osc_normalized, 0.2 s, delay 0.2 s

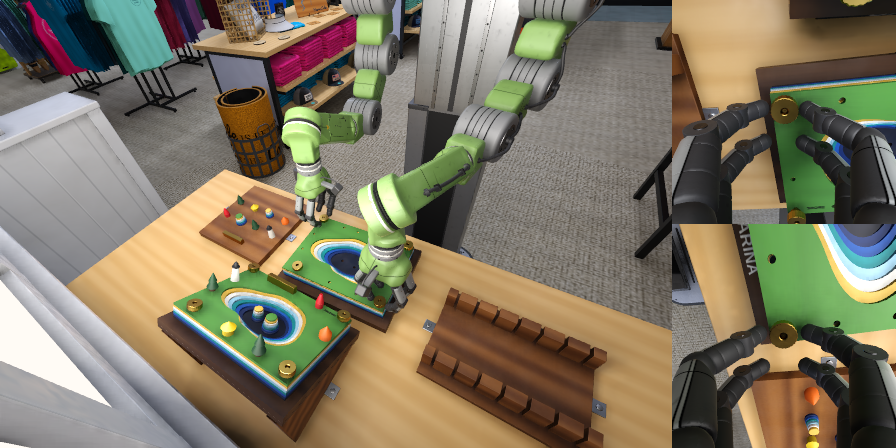R 436 -171 65, 0 0 -100, 100 -5 0, 30, tips 18 -23 147, 18 23 146, -18 22 147, -18 -22 147. L 568 92 64, 0 0 -100, -6 -100 0, 27, tips 19 21 146, 18 -21 146, -18 -20 146, -18 20 146. Base. Camera 873 235 622, -55 -44 -71, -54 83 -10

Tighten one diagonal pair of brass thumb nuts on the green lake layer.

[0.031, 0.020, -0.005, 0.000, 0.004, 0.546, 0.53, 0.000, 0.000, 0.000, 0.000, 0.000, 0.000, 0.000, 0.000, 0.000, 0.000, 0.000, 0.000, 0.026, -0.035, -0.001, 0.002, 0.001, 0.636, 0.52, 0.000, 0.000, 0.000, 0.000, 0.009, -0.001, 0.000, 0.000, 0.000, 0.000, 0.000, 0.000, 0.001, 0.002, 0.002]
